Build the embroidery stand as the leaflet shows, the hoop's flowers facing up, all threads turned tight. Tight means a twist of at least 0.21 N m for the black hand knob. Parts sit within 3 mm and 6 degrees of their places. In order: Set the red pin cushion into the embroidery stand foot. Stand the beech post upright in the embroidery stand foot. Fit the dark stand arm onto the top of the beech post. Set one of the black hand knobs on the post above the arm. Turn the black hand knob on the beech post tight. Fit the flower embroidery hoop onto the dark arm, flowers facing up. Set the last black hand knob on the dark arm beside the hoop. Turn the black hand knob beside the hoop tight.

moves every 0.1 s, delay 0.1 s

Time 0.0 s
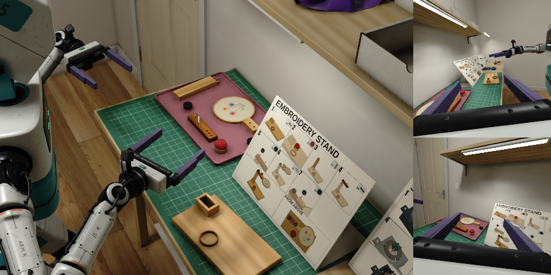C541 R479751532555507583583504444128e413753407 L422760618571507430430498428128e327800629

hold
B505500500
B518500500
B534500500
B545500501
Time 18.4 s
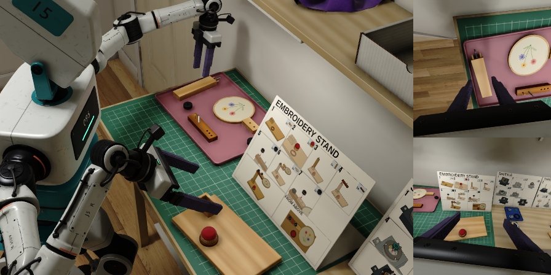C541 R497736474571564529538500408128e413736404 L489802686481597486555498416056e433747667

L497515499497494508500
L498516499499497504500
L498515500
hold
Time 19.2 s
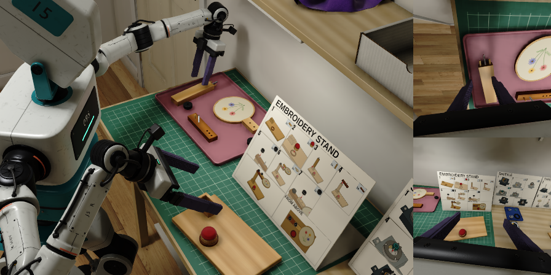C541 R497736474571564529538500408128e414736404 L487810686475595481560500420056e438751664

L498490496501500504500e507494499
L497489492500499505500e504489500
L497497485500498501500
L496505483500498498500
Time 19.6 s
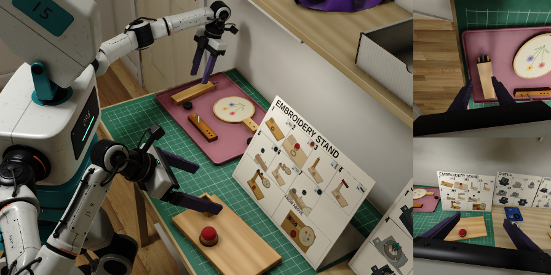C541 R497736474571564529538500408128e414736404 L486807682471594482561503421056e437748665

L497508488500499496500
L499507494499499496500
hold
hold
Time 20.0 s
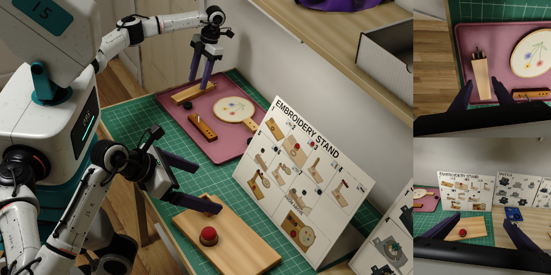C541 R497736474571564529538500408128e414736404 L485810678476595481562501421056e431747668

hold
hold
L500508499
L499516499
L499517499
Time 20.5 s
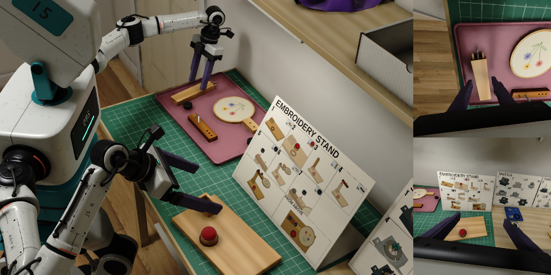C541 R497736474571564529538500408128e414736404 L485812678476595481562500422056e430748667

L499513499
L499509499
L500505500
hold
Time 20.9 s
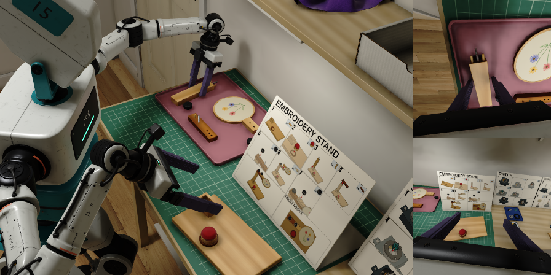C541 R497736474571564529538500408128e414736404 L485817678476595481562500422056e430749667

L500501500
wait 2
L500500500500500500460
L500500500500500500460
L500500500500500500460
hold
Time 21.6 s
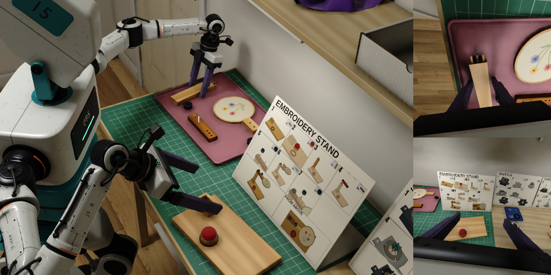C541 R497736474571564529538500408128e414736404 L485818678476595481562500422056e430749667

L500500500500500500460
L500500500500500500490
L500499500500500500490
L500495500500500500490
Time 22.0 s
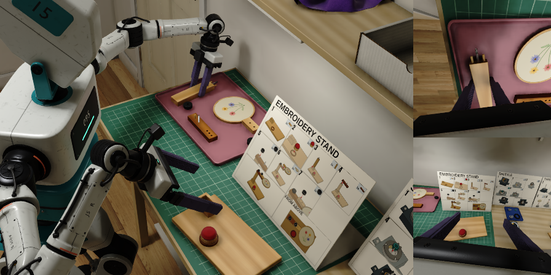C541 R497736474571564529538500408128e414736404 L485817678476595481562500422043e430749667

L500488500
L499480500
L500475501
L500477501
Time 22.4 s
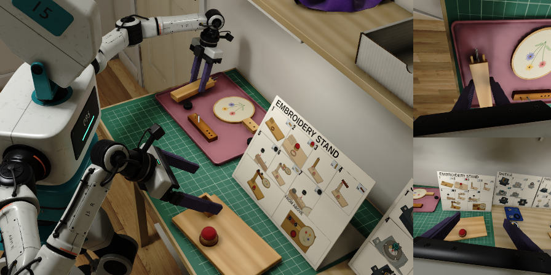C541 R497736474571564529538500408128e414736404 L485810678476595481562500422043e430747668

L500482499
L500490499
hold
hold
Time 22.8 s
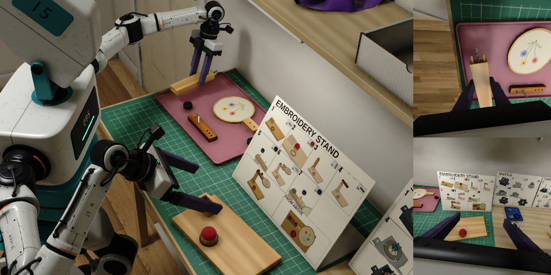C541 R497736474571564529538500408128e414736404 L485805678476595481562500422043e430746668

hold
hold
L501493500500500495500
L505485500500500490500
L516480499501501484500
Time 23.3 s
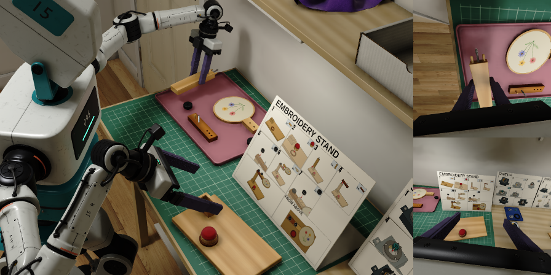C541 R497736474571564529538500408128e414736404 L486802678483597482562496421043e426743670

L530479496501503479500
L542479493501506476500
L551481489502508475500
L552483480503510476500
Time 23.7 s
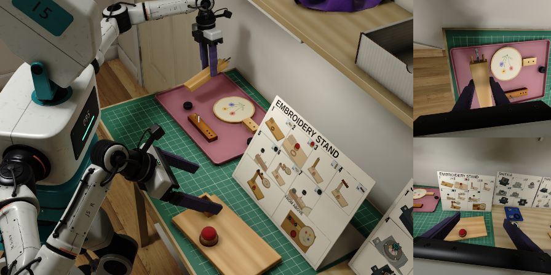C541 R497736474571564529538500408128e414736404 L503793675515598484550479416043e420738672

L549484470503513477500
L541486460502516479500
L534489453501518481500
L528491449501521484500
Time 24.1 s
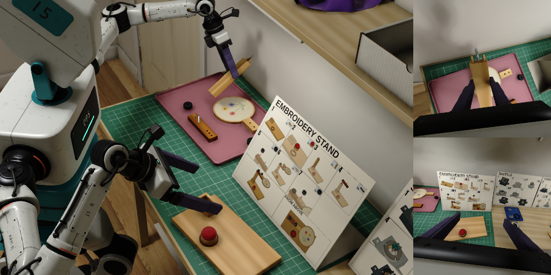C541 R497736474571564529538500408128e414736404 L522788659541589481522471407043e420738672

L523493446501523486500
L518494446500524487500
L511496447499525489500
L504497449498525490500
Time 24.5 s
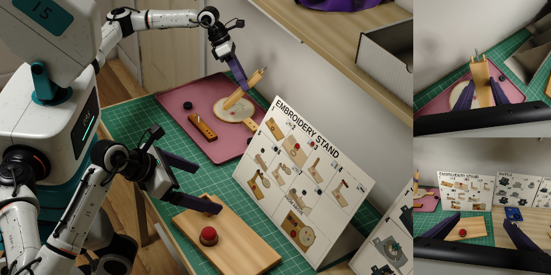C541 R497736474571564529538500408128e414736404 L530785635548581466481471406043e424742670

L498498451497525490500
L491499455496525490500
L485500458495525490500
L480501464494524489500
